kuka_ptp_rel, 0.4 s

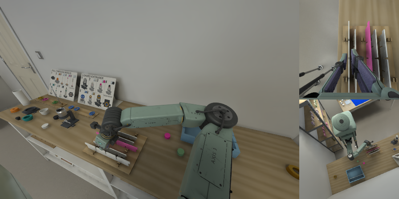R joints 12 103 -80 134 -87 64 29, 397 392 905, -5 46 -89, 99 11 0, 11. Torso joints 620. Base. Camera 235 42 1372, 75 40 -53, 47 -88 0

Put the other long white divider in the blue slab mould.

PTP_REL {A1 -0.17, A2 -1.19, A3 -3.47, A4 1.01, A5 -3.93, A6 -1.63, A7 0.86}
